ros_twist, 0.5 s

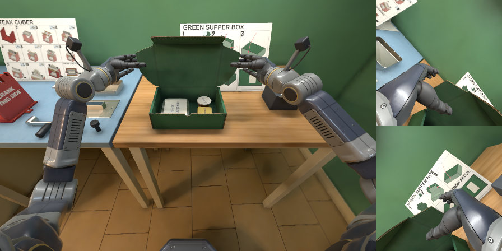R 671 -189 1052, 53 85 -5, 84 -53 -9, 96, tips 15 -8 124, 21 102 125, 4 102 125, -13 103 122, -28 102 104. L 670 188 1052, 53 -85 -5, -84 -53 9, 96, tips 15 8 124, 21 -103 125, 4 -102 125, -12 -102 122, -28 -100 105. Base. Head 0 45. Camera 115 0 1271, 71 0 -71, 0 -100 0

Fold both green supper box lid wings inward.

right_twist: {linear: {x: -0.013, y: 0.098, z: -0.003}, angular: {x: -0.04, y: 0.01, z: -0.23}}
right_gripper: {position: 0.095}
right_thumb: {thumb_x: 0.000, thumb_y: 0.000, thumb_z: 0.000}
right_index: {index_x: 0.000, index_y: 0.000, index_z: 0.000}
right_middle: {middle_x: 0.000, middle_y: 0.000, middle_z: 0.000}
right_ring: {ring_x: 0.000, ring_y: 0.000, ring_z: 0.000}
right_little: {little_x: 0.000, little_y: 0.000, little_z: 0.000}
left_twist: {linear: {x: -0.011, y: -0.096, z: -0.002}, angular: {x: 0.04, y: 0.00, z: 0.24}}
left_gripper: {position: 0.096}
left_thumb: {thumb_x: 0.000, thumb_y: 0.000, thumb_z: 0.000}
left_index: {index_x: 0.000, index_y: 0.000, index_z: 0.000}
left_middle: {middle_x: 0.000, middle_y: 0.000, middle_z: 0.000}
left_ring: {ring_x: 0.000, ring_y: 0.000, ring_z: 0.000}
left_little: {little_x: 0.000, little_y: 0.000, little_z: 0.000}
cmd_vel: {linear: {x: 0.000, y: 0.000}, angular: {z: 0.000}}
head: {pan: 0.00, tilt: 0.00}
